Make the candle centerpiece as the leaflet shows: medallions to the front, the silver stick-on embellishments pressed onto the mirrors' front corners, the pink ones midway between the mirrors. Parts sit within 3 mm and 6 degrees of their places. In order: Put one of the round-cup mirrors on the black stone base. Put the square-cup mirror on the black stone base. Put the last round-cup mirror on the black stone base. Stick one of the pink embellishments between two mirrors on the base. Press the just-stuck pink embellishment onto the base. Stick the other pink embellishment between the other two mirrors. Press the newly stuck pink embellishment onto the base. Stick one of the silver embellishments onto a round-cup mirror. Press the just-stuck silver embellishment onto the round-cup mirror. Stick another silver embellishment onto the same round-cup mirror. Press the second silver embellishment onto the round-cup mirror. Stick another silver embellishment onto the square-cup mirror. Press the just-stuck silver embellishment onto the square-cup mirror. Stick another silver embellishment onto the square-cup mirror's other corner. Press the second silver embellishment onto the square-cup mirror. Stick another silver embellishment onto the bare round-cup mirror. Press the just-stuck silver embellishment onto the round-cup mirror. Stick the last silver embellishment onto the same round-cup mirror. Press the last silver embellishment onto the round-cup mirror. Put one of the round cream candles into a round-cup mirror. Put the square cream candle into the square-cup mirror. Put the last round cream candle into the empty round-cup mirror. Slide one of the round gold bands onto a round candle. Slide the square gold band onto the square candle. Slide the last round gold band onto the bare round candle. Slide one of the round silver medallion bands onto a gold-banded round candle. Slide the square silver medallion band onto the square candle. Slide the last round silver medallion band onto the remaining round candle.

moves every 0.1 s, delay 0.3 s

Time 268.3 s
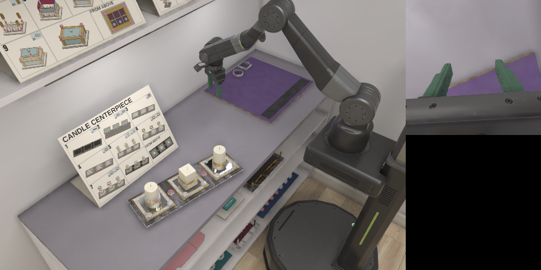C543 R516754600500600500447500585066e566637551

R521507549500487500500
R521507550500488500500
R521508548501489500500
R520510545501490501500
R516511537501492501500
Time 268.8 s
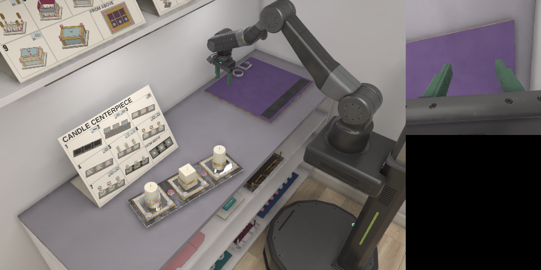C543 R527758628500600499427501568066e571648568

R511512526501494500500
R506509514
R503504505500499500500
hold
hold
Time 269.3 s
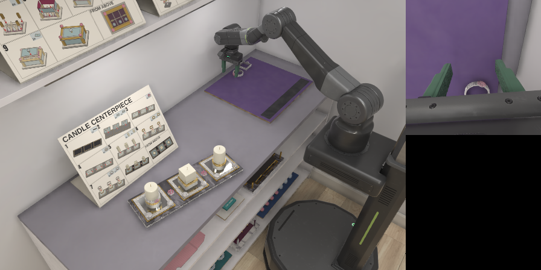C543 R535765649500600500417500556066e574660578

hold
hold
R500499498
R499499497
hold
hold
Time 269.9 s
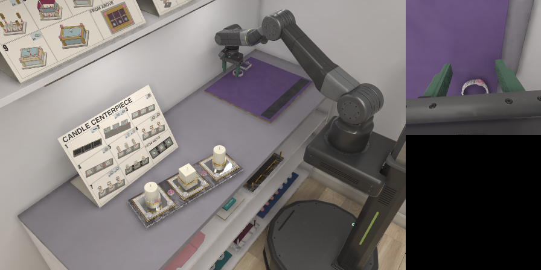C543 R536765650500600500417500556066e574661579

R500499499
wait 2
B500494500
B500480500
B500465500
B500454500
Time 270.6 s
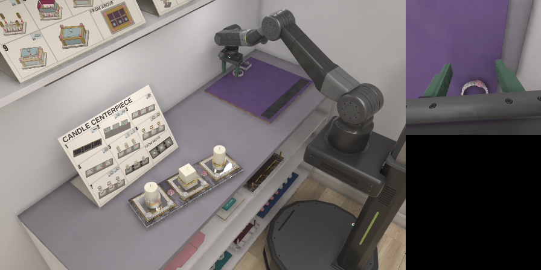C543 R535765649500600500417500556066e575661579

R502499501 B499447500
B499445500
B500449500
B500458500
B500470500
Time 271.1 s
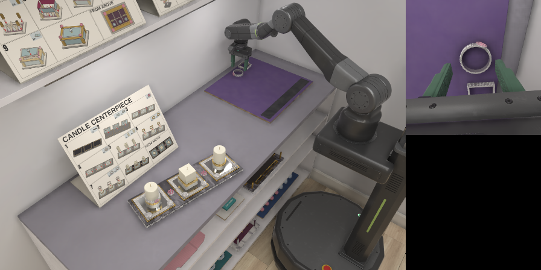C543 R552765669500600500417500556066e591661598

B500485500
hold
hold
hold
hold
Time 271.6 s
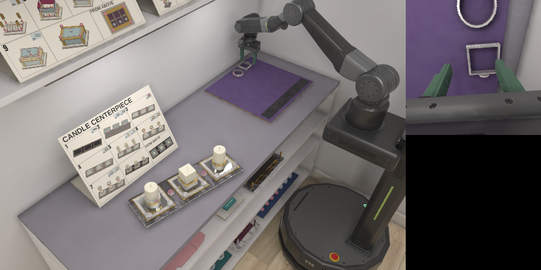C543 R561765680500600499417500556066e600661609

hold
hold
R495501505500501500500
R491504511
R493512509500501500500
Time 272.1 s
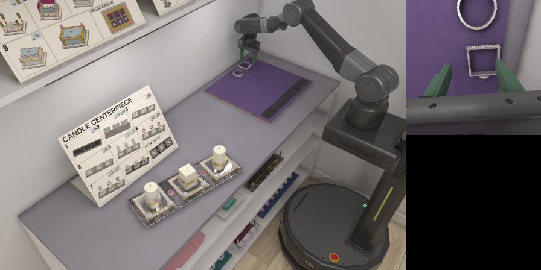C543 R561765680500600500417500556066e600661609

R498518503
R500516499
R500510499501500500500
R500505499
hold
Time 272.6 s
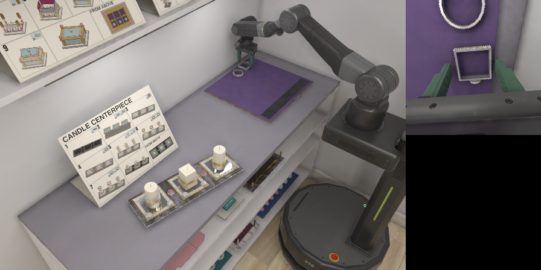C543 R558772683500600499418501557066e598671611

hold
R501498499500500500478
hold
R500499499
hold
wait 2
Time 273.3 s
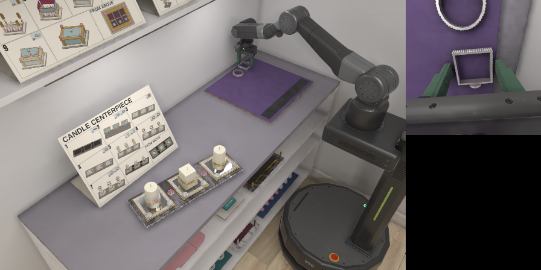C543 R558773683500600500418500557064e597672611

hold
R501498499
R501496499
R500488498
R498479494500501500500
R494474480500504500500
R489475466500507500500
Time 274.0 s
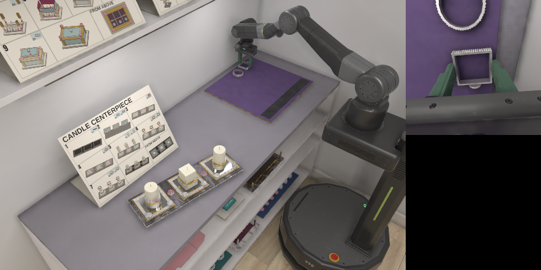C543 R558772683500600500418500557053e598670611

R485480456500509500500
R483487451500511500500
R483491449500511500500
R483493449500511500500
R483494450500512500500
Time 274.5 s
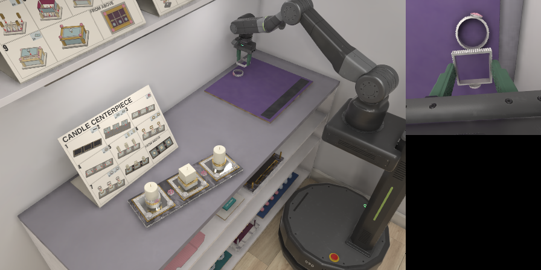C543 R552761668500600500425500566053e595652599

R483494450499512500500
R483494450499513500500
R484494450500513500500
R484494450500513500500
R483494450500513500500
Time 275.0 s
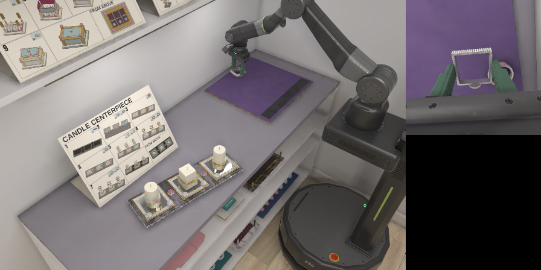C543 R543758640500600500443500582053e590640583

R483495450500513500500
R484495450499514500500
R483494450499514501500
R483494450500514500500
R484494450500514500500
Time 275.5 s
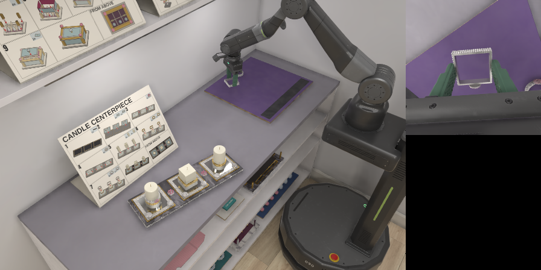C543 R533755612500600501465499594053e586633567

R484494450499514500500
R484494450499514500500
R484495450500514500500
R484494451500514501500
R483494451499514501500
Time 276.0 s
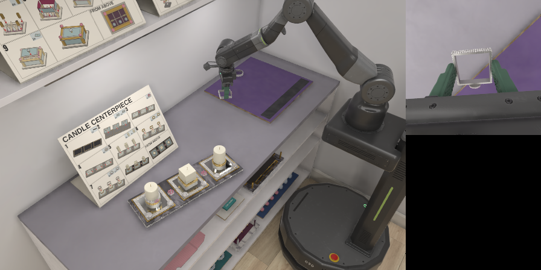C543 R524752584500600500492500600053e583630550

R484494451499515500500
R484494450500515500500
R484494450500514500500
R484494451500513501500
R484495451499513500500
